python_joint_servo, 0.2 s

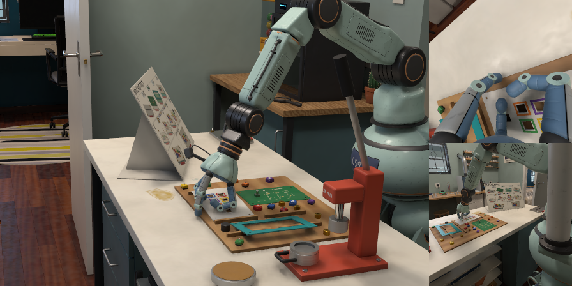R joints -15 51 89 -13 3 173, 639 188 17, 49 15 -86, -69 -53 -49, 13, tips 0 -4 149, 16 10 108, -17 11 109. Torso joints 285. Base. Camera 1094 1587 590, -32 -91 -26, -95 32 2
arm.servo_j([-0.268, 0.884, 1.551, -0.231, 0.044, 3.015])
arm.gripper.move(0.013)
arm.move_thumb(0.000, -0.004, 0.149)
arm.move_index(0.016, 0.010, 0.108)
arm.move_middle(-0.017, 0.011, 0.109)
torso.move(0.285)
base.move(0.000, 0.000, 0.000)

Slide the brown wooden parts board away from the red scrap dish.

arm.servo_j([-0.269, 0.887, 1.559, -0.283, 0.048, 3.050])
arm.gripper.move(0.021)
arm.move_thumb(0.000, 0.015, 0.136)
arm.move_index(0.016, 0.009, 0.108)
arm.move_middle(-0.017, 0.013, 0.111)
